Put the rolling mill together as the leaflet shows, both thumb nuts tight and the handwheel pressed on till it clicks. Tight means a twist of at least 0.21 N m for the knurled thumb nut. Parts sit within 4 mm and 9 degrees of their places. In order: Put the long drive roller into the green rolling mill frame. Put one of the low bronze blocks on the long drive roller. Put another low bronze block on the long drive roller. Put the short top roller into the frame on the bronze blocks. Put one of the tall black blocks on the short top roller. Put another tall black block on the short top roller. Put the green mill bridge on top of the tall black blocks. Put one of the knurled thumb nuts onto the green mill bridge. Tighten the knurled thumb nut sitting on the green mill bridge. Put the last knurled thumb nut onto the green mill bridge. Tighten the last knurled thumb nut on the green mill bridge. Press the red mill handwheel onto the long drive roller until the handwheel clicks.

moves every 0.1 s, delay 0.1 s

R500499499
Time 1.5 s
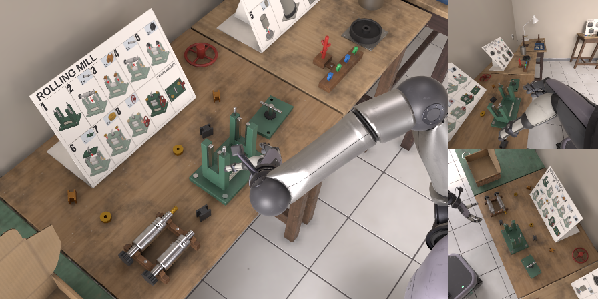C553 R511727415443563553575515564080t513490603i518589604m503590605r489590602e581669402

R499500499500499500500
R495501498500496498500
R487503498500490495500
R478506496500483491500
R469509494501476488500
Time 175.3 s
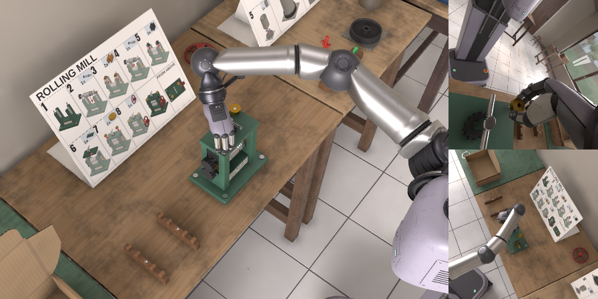C553 R500757447500600499530499404023t513521604i518557605m503557605r490551602e563710461

R500507499
R501507499
hold
hold
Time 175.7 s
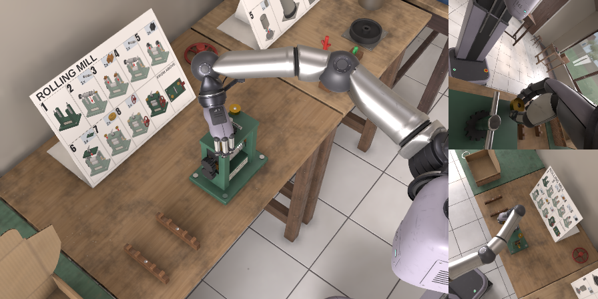C553 R500760447500600499529499404023t513521604i518557605m503557605r490551602e563712462

hold
R501501499500507500500t501514496i499492498m500494498
R501501499500516500500t501516496i499491498
R501500499501530500500
R501500499501541500500t502516496e536494525
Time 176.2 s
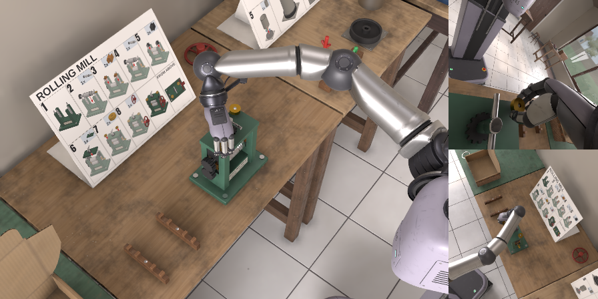C553 R500760447500600499522499402023t512521604i518557605m503557605r490551602e565711463

R500500499500554500500
R500501498500563500500
R500501498500566501500
R500501498500566501500
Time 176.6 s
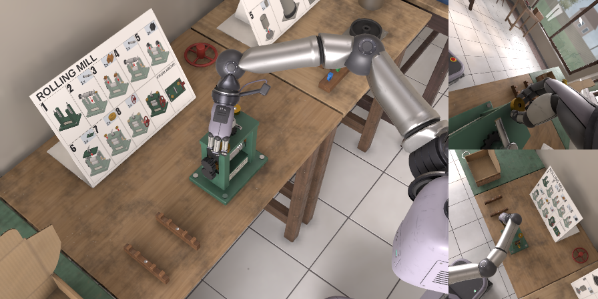C553 R500760447500600501463501407023t511522604i518557605m503557605r490551602e579708472

R500501498499561501500e529467497
R499501497499557501500
R499501497499553501500
R499501498500552501500t504515496e484429438
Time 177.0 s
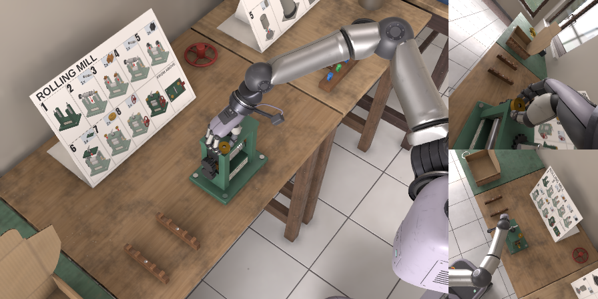C553 R500760447500600501409500458023t511521604i518557605m503557605r490551602e590696472

R500501499500551500500
R500501499500552500500
R500500500500553500500
R500500500501556500500
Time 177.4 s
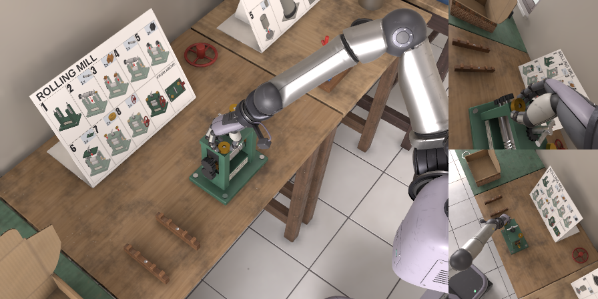C553 R500760447500600500402500520023t511521604i518556605m503557605r490551602e583672446

R499500500501560500500
R499500500501565501500
R499500500501569501500
R499500500501570500500e465527473
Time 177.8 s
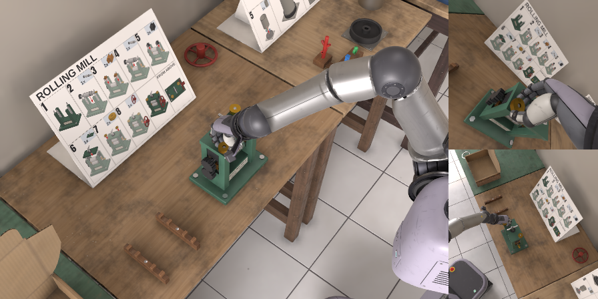C553 R500760447500600500440500580023t512521604i518557605m503556605r490551602e572670417

R499501499500570500500e464532495
R500501500500570500500
R500501500500570500500e464541514
R500501500500570499500
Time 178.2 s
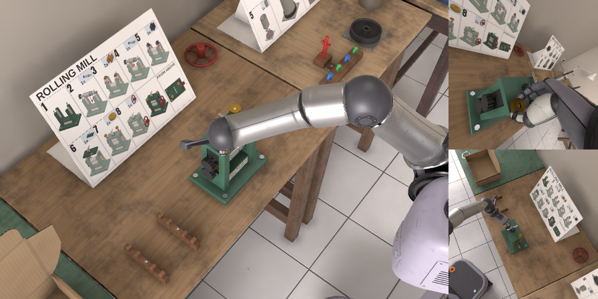C553 R499760447500600500522500598023t512521604i518556605m503557605r490551602e560680411

R500501500500565499500
R501501500500556500500
R501500499500538500500
hold
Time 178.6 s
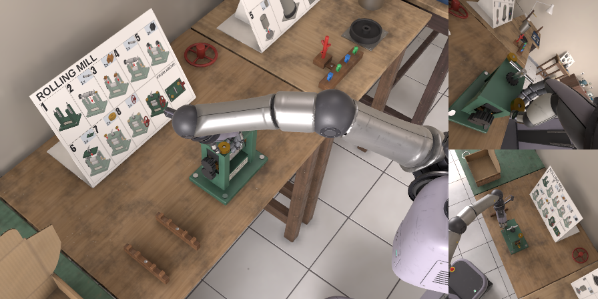C553 R500760447500600500589500546023t512521604i518557605m503557605r490551602e548697419

hold
hold
R500500499500499500500t503513497i499492498
R500501499500497500500t501506499i500497499m500498499
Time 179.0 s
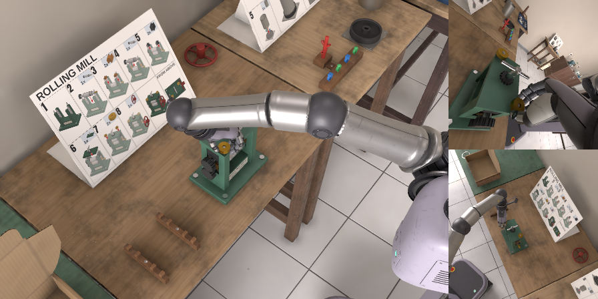C553 R500760447501600500593499538023t513521604i518557605m503557605r490551602e548698420

R500501499500489500500t500499500i500501500m500501500
R500500499500479500500t500498500i500502500m500502500r500502500
R500500499500461500500t500497500i500503500m500503500r500504500
R500499499500447501500t500496500i500504500m500504500r500505500
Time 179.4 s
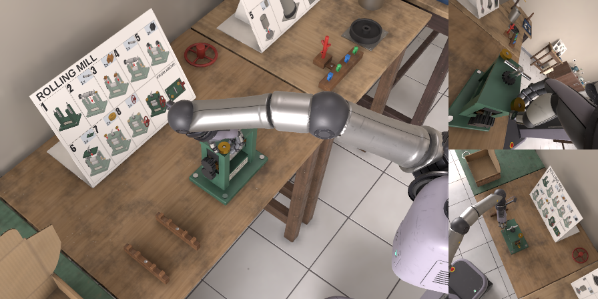C553 R499761447501600500588500548026t513520604i518559606m502558605r490551602e549696418

R500498498500437501500r500504500e530456487
R501497498501434500500t500498500r500508500
R501498497500433500500m501501500r500507500e536460503
R501498497500433500500
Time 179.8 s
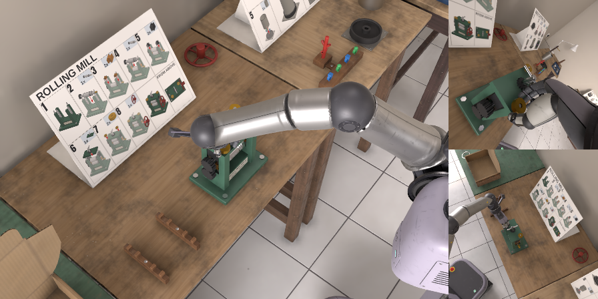C553 R499761447500600500535500594033t513516604i518563606m502562605r489558602e558682413

R501499497500434500500
R501499497500434501500e534476523
R502500498499434500500
R502500498499435500500
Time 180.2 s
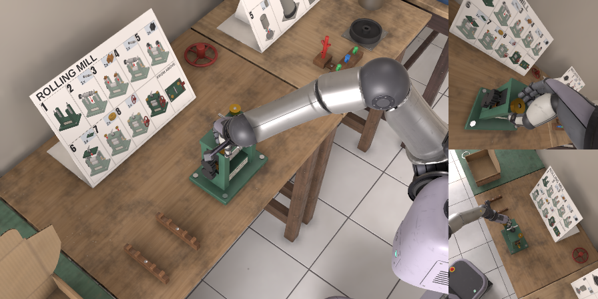C553 R499760447500600501455499589034t513516604i518563606m503562605r489563602e570671417

R502500499499440500500
R501500499499446501500
R500499499500451501500
R500499500500451500500
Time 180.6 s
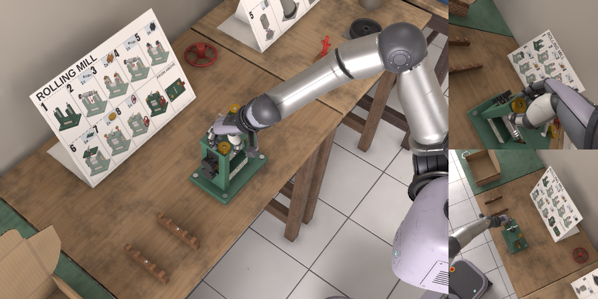C553 R500761446501600500406501533034t513516604i518563606m503562605r489563602e581670439

R500499501500450500500
R501499502500448500500
R502499503500447501500
R502499501500444501500
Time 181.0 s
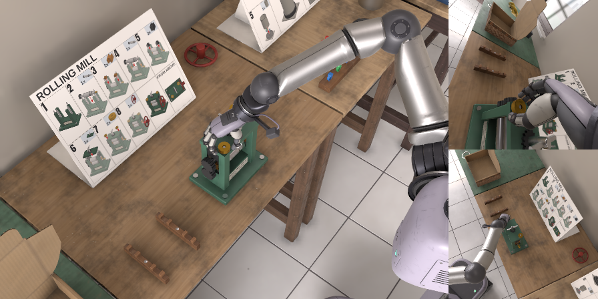C553 R500760446501600500406501465034t513516604i518563606m503562605r489563602e590697473

R501499501500440500500
R500499500499435500500
R500499500499433500500
R500500499499434501500
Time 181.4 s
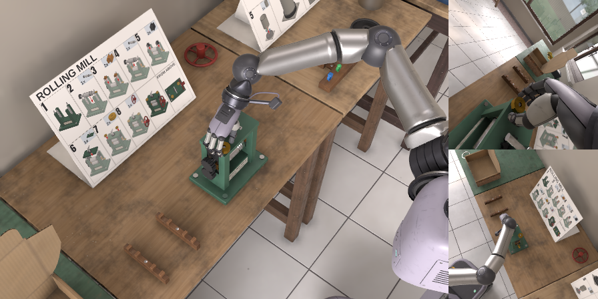C553 R500760448501600501445501416034t513516604i518563606m503562605r489563602e583706474

R500500499500441501500
R500499498500452500500
R500499498500471500500
hold
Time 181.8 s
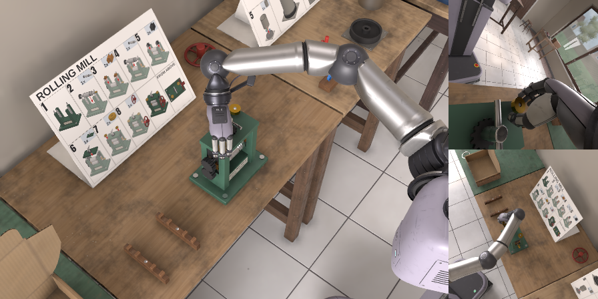C553 R500760448500600499516500401034t513516604i518563606m503562605r489563602e566711465

R501499499501497500500
hold
R501499499
Rt500505500i500494500m500495500r500495500
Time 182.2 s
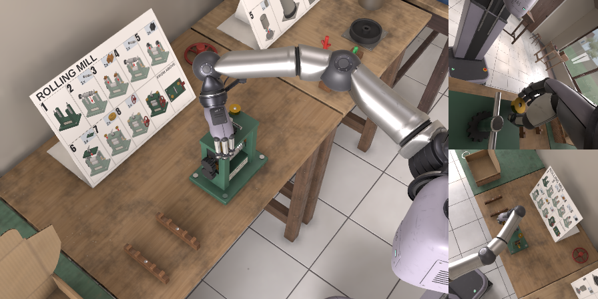C553 R500760448500600500527500404034t513516604i518563606m503562605r489563602e564712462

R501499499501501500500
R501499499501505500500t500505500i500494500m500495500r500495500
R501499499501513500500t500501500i500498500m500499500r500495500
R501499499500525500500t501513497i500491498m500497499r500495500e522497517
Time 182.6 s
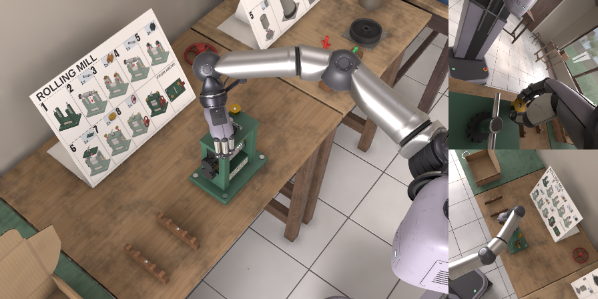C553 R500760447500600500524500403026t513520604i518558606m503558605r490557602e565711464

R501499499500542500500t503527490i499484494m500493497
R501499499500556500500t504532486i499480492m500490496
R501499498500564501500t504529488
R501499497500566501500m501489497r500498500e549484518
